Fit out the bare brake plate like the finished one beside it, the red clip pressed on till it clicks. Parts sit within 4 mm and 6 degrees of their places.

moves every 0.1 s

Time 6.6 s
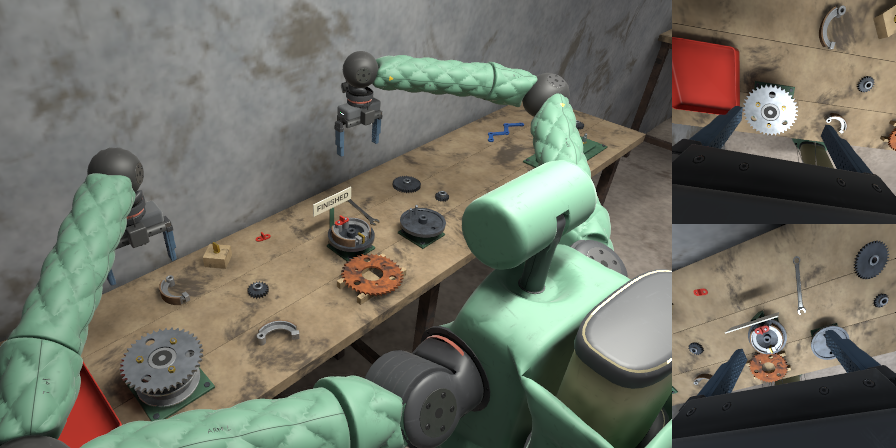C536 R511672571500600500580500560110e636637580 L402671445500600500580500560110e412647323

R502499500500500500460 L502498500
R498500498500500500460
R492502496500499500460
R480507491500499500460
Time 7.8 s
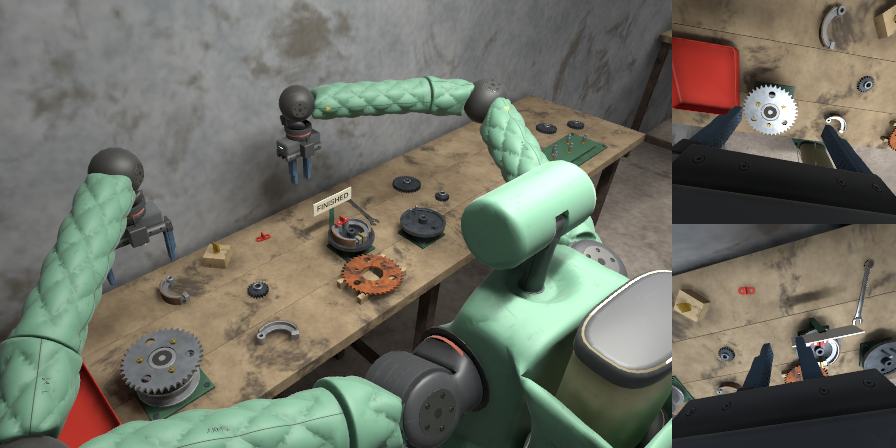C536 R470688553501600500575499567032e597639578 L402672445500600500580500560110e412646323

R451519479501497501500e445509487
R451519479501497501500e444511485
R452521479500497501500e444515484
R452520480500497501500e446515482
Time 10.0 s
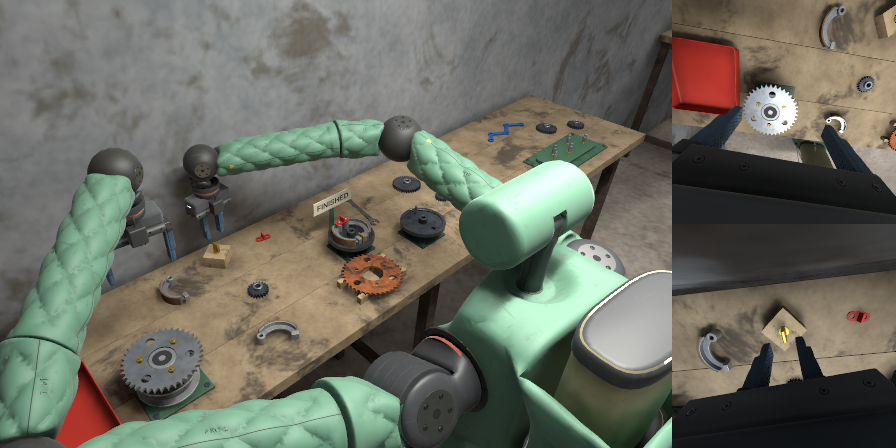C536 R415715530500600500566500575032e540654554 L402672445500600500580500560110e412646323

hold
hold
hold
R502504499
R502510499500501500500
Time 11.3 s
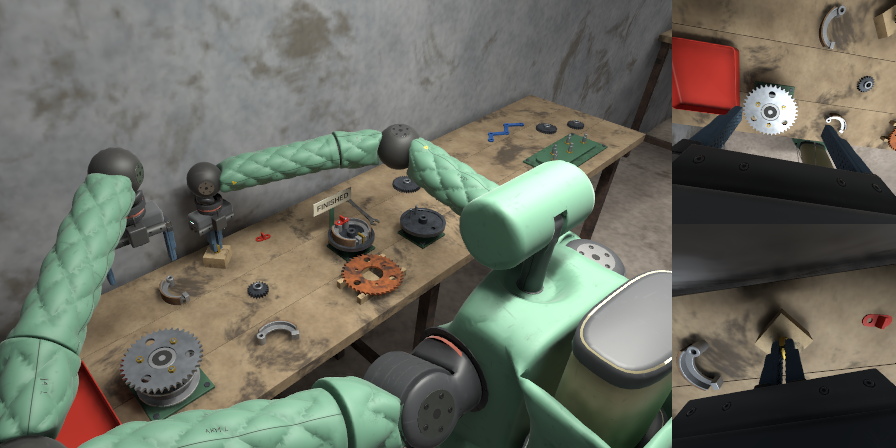C536 R415727530500600500568500573006e540661555 L402671445500600500580500560110e412646323

hold
R501498500
R501493500
R501486500
R501475500
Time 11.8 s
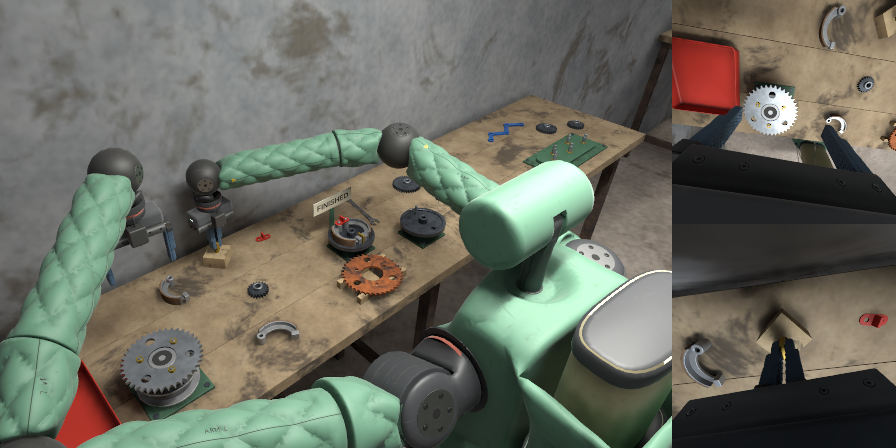C536 R415724530501600500568500573006e540660555 L402672445500600500580500560110e412646323

R502468499
R502469499e495488492
R502475500
R501482500
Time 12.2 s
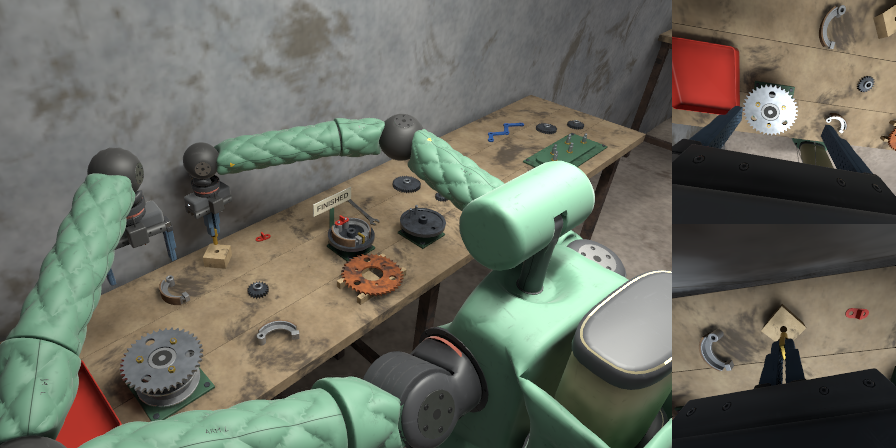C536 R415713530500600500568500573006e541653554 L402671445500600500580500560110e412646323

R501489500
hold
hold
R502498499
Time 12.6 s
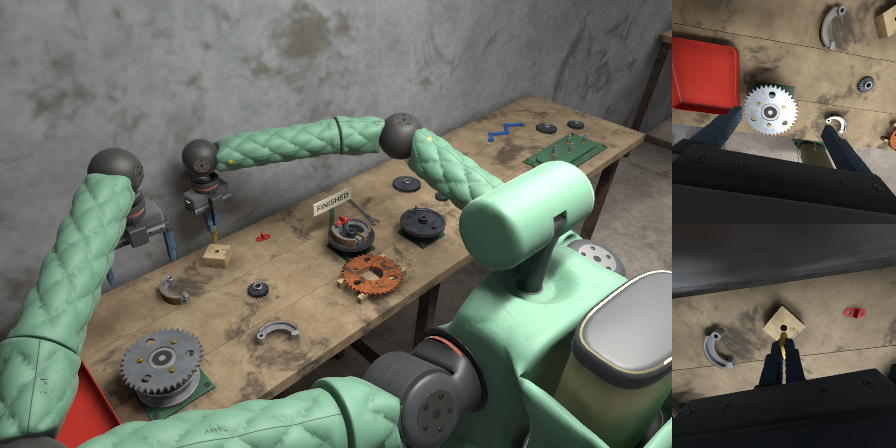C536 R415711530501600500568500573006e541652553 L402672445500600500580500560110e412646323

hold
hold
hold
R504492501 L500502504500501500460e496501508
R510486501 L498508511500502500460e493503513
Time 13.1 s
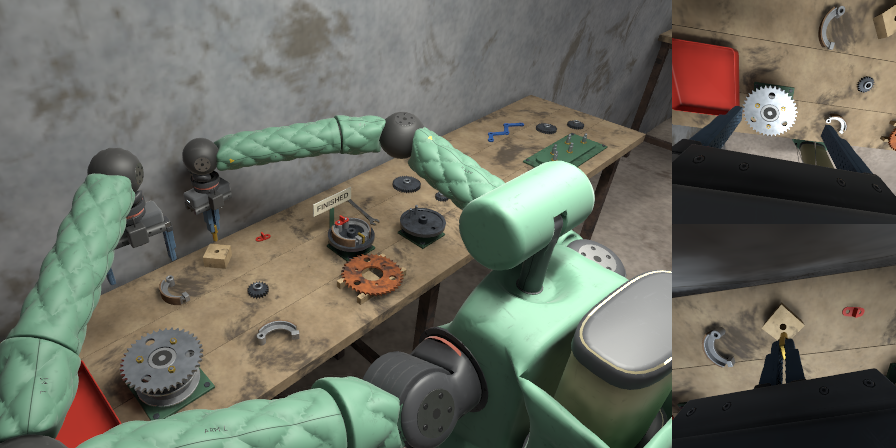C536 R416710530500600500568500573006e541652553 L402672446500600500580500559110e412646324

R524480503 L496518521500503500460e491499520
R538479506500501500500 L494526530500504500460
R550480508 L492532537500505501460
R556484508499501500500 L491535540500506501475
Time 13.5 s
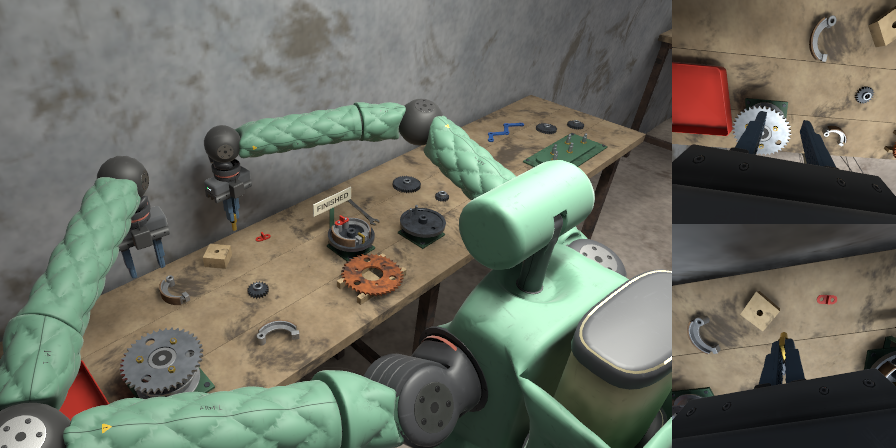C536 R432702533500600501569500573006e553647561 L398684459500600499584500554044e408644333

R558488508499501500500 L490535540500506500500e491488538
R558490508 L489536539501506500500e491490542
R559492508500501499500 L489537539501506500500e491492544
R560493508e547496519 L489538540501506501500e490496546
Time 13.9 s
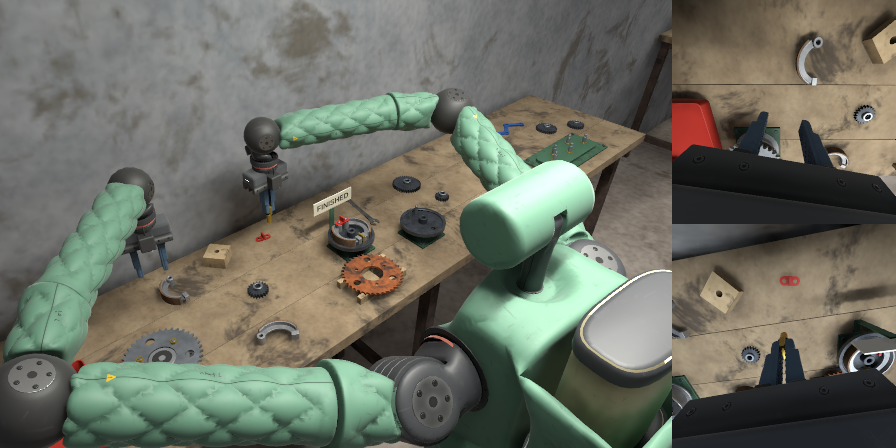C536 R455699536500600501570500572006e574644572 L393700476500600499588500547044e405640347

R559495508500501500500e548498517 L490537539501506501500e491498547
R560496509e549501516 L491536537501505500500e491503547
R559497509499501499500e548504514 L492532533500505500500e489515542
R559497508e549505513 L493529528500504501500e488526536
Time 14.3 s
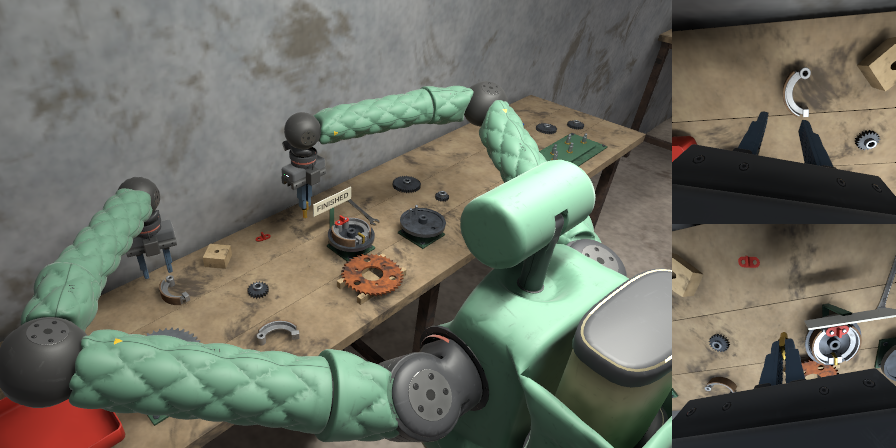C536 R476698540500600500570500571006e597642578 L390713489500600499591500541044e401641364

R559499508500501499500e550506511 L494525521501504501500e489528528
R559500508500501500500e552508509 L496520515501503500500e493520522
R561500509500501500500e554508507 L498513509
R561501509500501500500e554511505 L500507505
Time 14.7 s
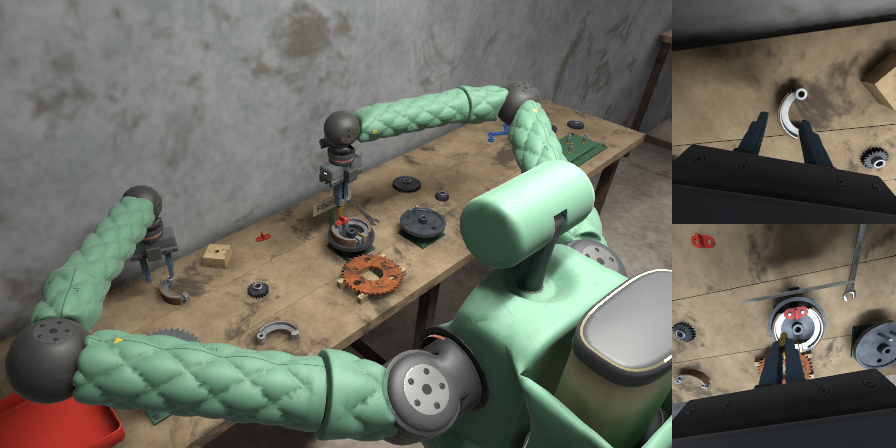C536 R503699544500600500572500570006e621643582 L387723496500600500593500537044e398649371

R560501509500501499500e553511503
R559503509500501499500e554512500
R558503509e556513498
R558505509500501500500e556515495 L501499500
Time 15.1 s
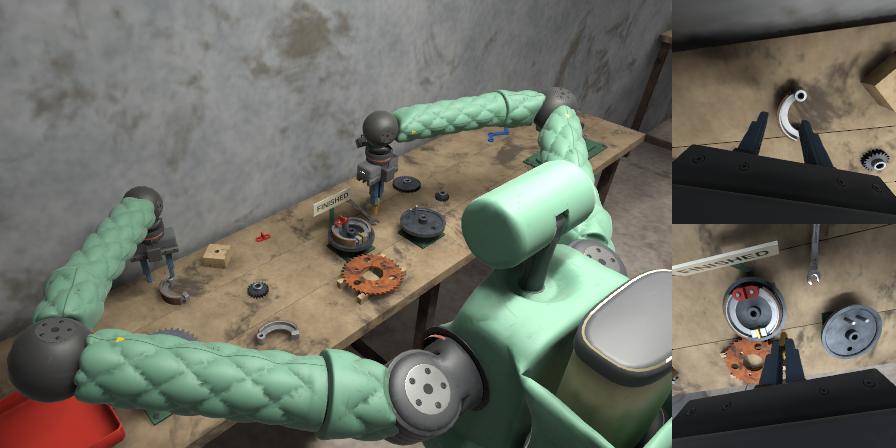C536 R526700548500600501572500569006e645647582 L387723497500600500593500537044e398649371

R558506509e557517493
R559507509500501500500e557520490
R558509508500501499500e556521488
R555511508500501499500e553519485
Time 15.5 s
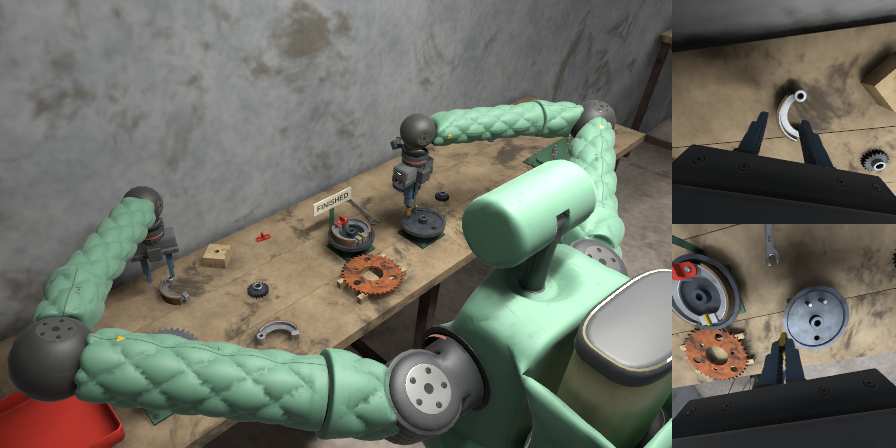C536 R550704552500600501573500568006e670654578 L387723497500600500593500537044e398649371

R549513507
R542514506500501500500
R530516504
R520516503
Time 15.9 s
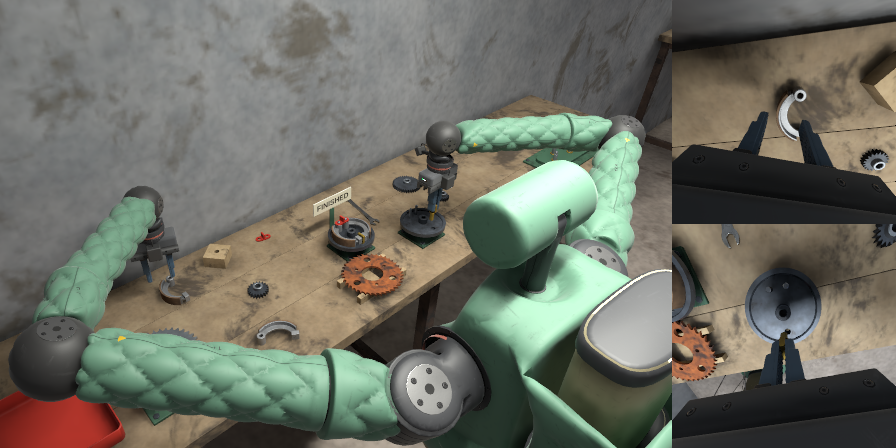C536 R565711554500600501574500567006e689662571 L387723497500600500593500537044e398649371

R510514501
R504508500 L500499499500501500500
R501504499500501500500
hold
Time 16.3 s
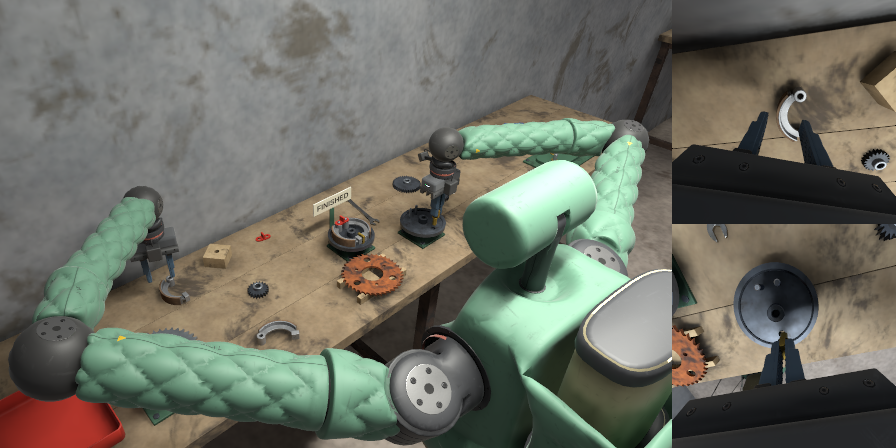C536 R567715554500600501574500567006e692665570 L387724497500600500593500536044e398649372

R500499499500500500500
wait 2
R501498499
L501498499
R500498498 L502497498
hold
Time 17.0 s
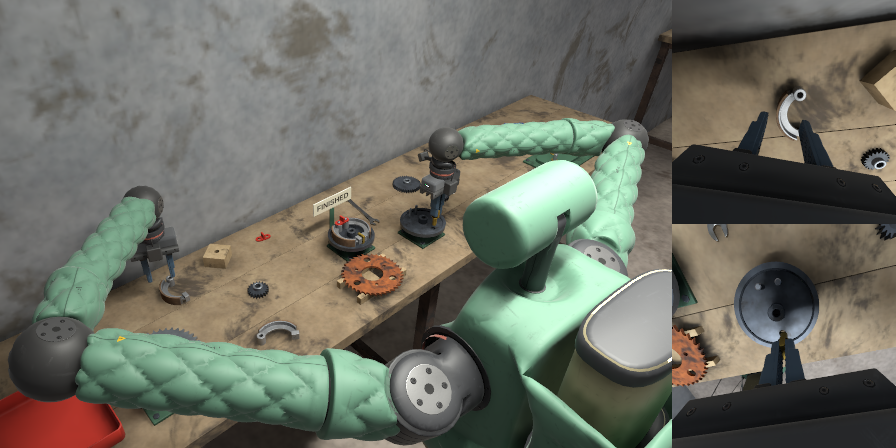C536 R567714554500600501574500567006e692665570 L388723496500600500593500536044e398649371

hold
hold
R500503499500501500500
R500507499
R500509499
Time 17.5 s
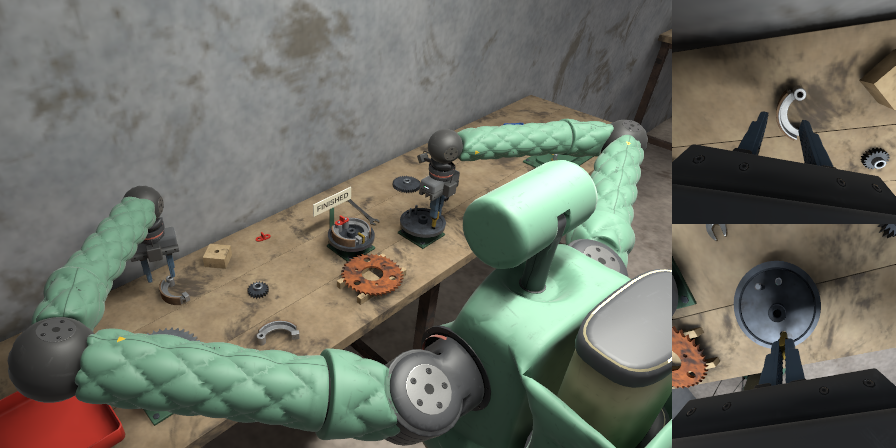C536 R566716554500600501575500566006e691665570 L388723496500600500593500536044e398649371

R501509499e496501502
R501512499e497501502
R500515500
R500515500
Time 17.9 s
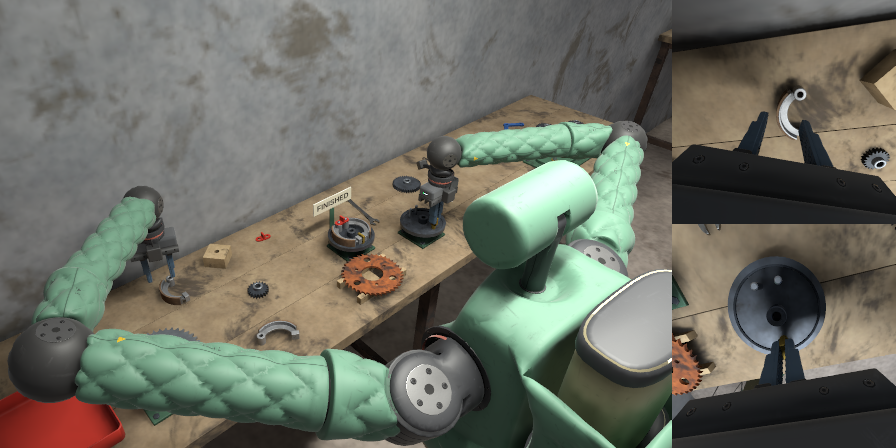C536 R566721554500600500575500566006e691666570 L388723496500600500593500536044e398649371

R501512499
R501507500
hold
hold
R501501500500500500516
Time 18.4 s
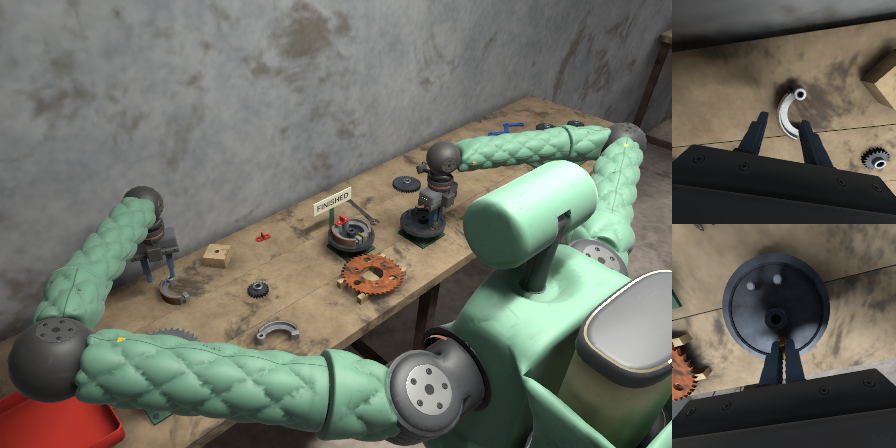C536 R566724554500600500575500566006e691668571 L388723496500600500593500536044e398649371

R501499500
hold
hold
hold
R501498499
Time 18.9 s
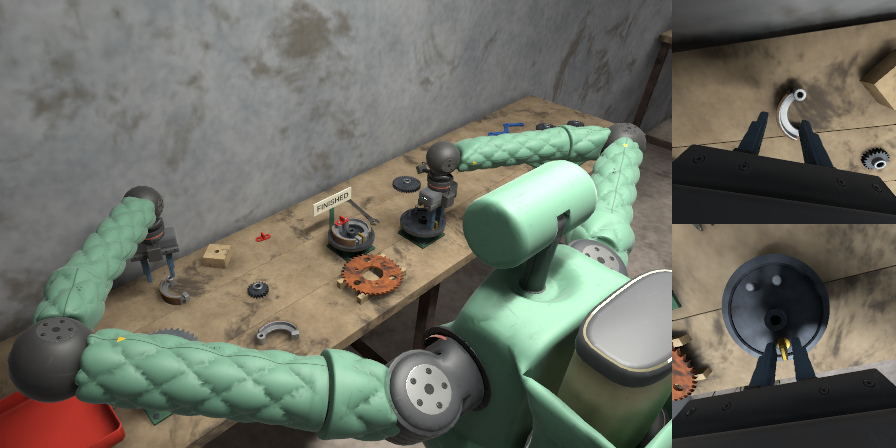C536 R566724554500600500575500566022e691668571 L388723497500600500593500536044e398649371

R500491498
R499484497
R491476492500497500500
R482471484500493500522
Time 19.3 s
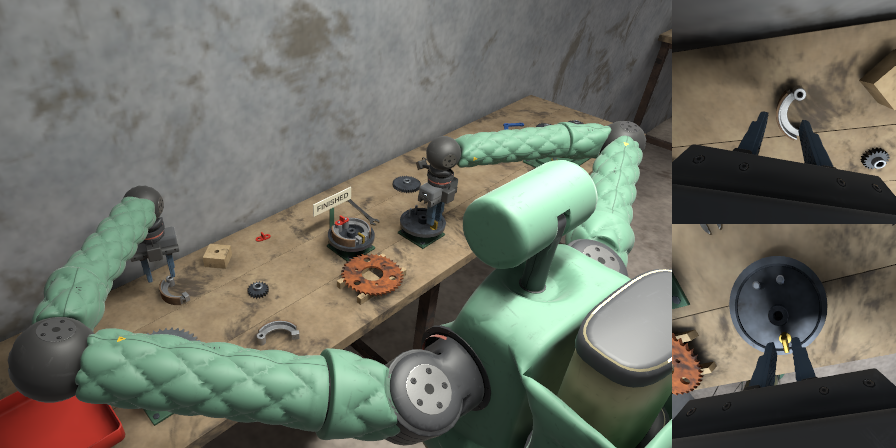C536 R565719553500600500574500567022e690666571 L388723496500600500593500536044e398649371

R469474474500489500500e457477517
R460482466500486500500e444475520
R456489463500485500500
R456491462500486500500
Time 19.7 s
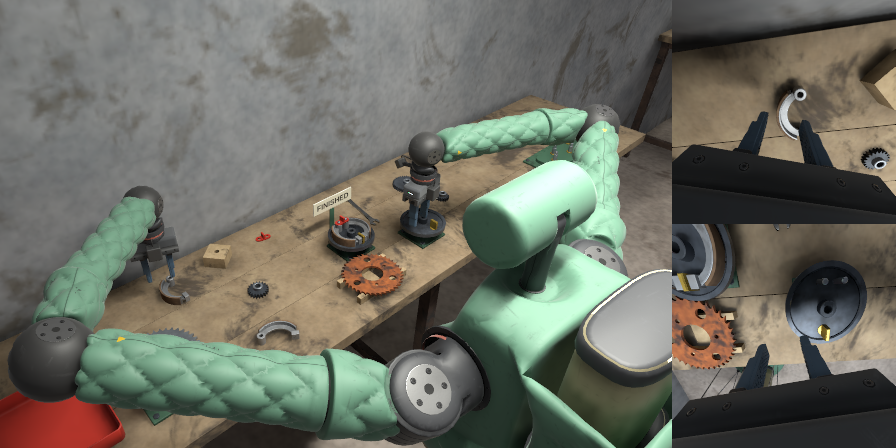C536 R550711541500600501561499579044e670656578 L387723496500600500593500536044e398649371

R456493461500486500500e434485517
R456494462500486501500e433485512
R457495463500486501500e433488509
R456497462499486500500e431491507
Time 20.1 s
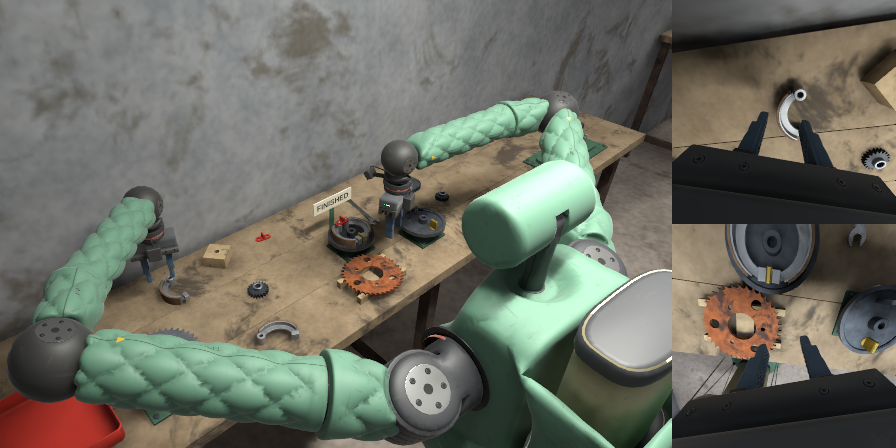C536 R532709525500600501544499590044e643649583 L387723496500600500593500536044e398649371

R456498462499486500500e430493503
R456499463500486501500e432496500
R457499463500485501500e433498497
R458500464500486501500e434499493
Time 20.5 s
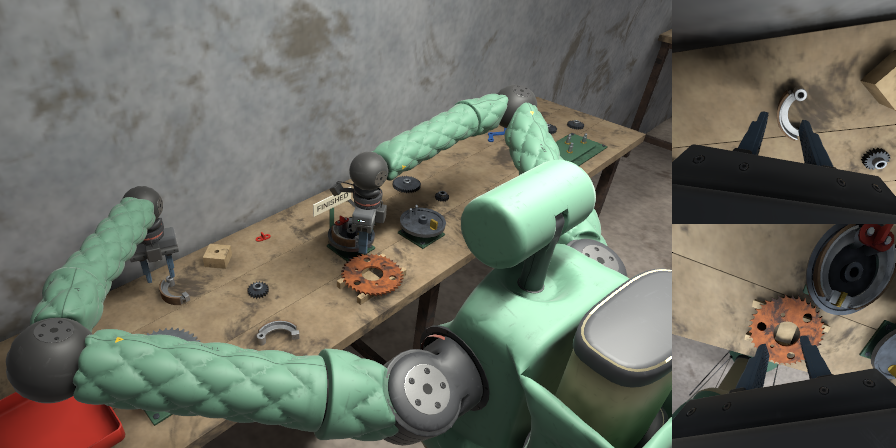C536 R513709510500600501524499597044e615646583 L387723496500600500593500536044e398649371

R457500463499486500500e434500490
R456501462499486500500e433502487
R457502463500486501500e437504485
R457503463500486501500e438506483
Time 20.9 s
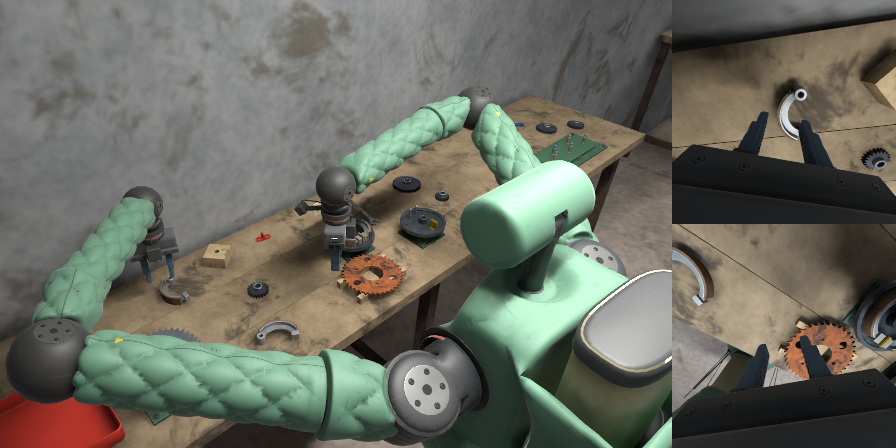C536 R495710494501600500504500600044e588644577 L387723496500600500593500536044e398649371

R457505463500486501500e440509481
R457506463500486501500e441510478
R458508464500486501500e444512477
R460510466500486501500e448513476
